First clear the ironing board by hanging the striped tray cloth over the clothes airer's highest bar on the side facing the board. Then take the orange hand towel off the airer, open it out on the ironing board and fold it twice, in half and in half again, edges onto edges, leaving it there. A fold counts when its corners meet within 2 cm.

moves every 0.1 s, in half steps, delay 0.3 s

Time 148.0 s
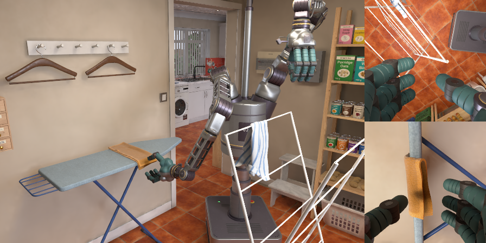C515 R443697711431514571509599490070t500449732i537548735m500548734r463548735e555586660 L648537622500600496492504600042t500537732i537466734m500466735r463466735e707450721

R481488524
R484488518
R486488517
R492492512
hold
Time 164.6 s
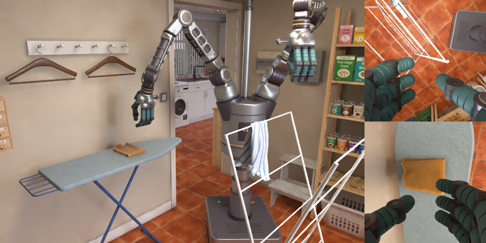C515 R423625739471591529564541435042t500463732i537534734m500534734r463533734e502453750 L647537622500600496492504600042t500537732i537466734m500466735r463466735e707450721

Re507502476
R503496503e507502476
Re508504475
Re507504474
Re508504472
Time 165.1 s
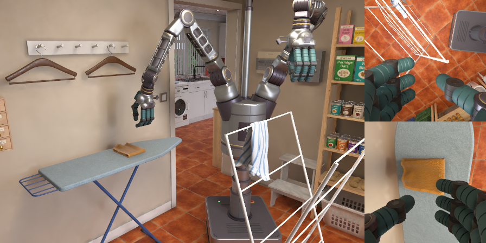C515 R423625739471591529564541435042t500463732i537534734m500534734r463533734e505453745 L647537622500600496492504600042t500537732i537466734m500466735r463466735e707450721

Re508504472
Re508504472
Re508504472
Re508506472
R497500505498498501500
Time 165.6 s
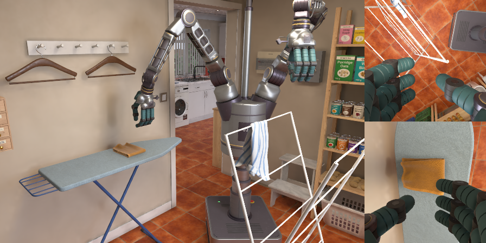C515 R423625739471591529564541435042t500463732i537534734m500534734r463533734e507453740 L647537622500600496492504600042t500537732i537466734m500466735r463466735e707450721

R489504512495492504500
R477510522494486508500
R467516530489482512500
R460520536486478514500
R454524538484472516500
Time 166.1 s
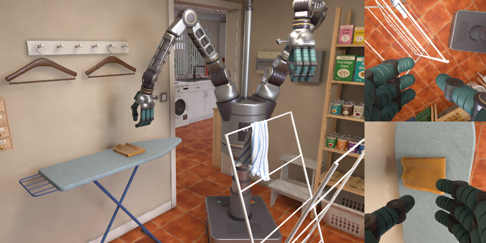C515 R421626740469591526566541437042t500463732i537534734m500534734r463533734e508454737 L647537622500600496492504600042t500537732i537466734m500466735r463466735e707450721

R454528538484470516500e484548417
R451526541483470517500e468566415
R443524544482470520500e450580427
R443526544484470518500e431588454
R443528547484470518500e417606462
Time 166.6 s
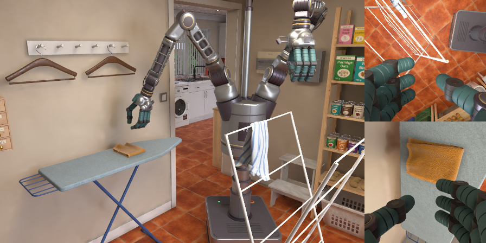C515 R411633747456590508574541446042t500463732i537534734m500534734r463533734e505459730 L648537622500600496492504600042t500537732i537466734m500466735r463466735e707450721

R443530547482470520500e405630464
R446534545484470518500e402636485
R451534541486472517500e406622518
R455534540486476514500e415606544
R458532540486478514500
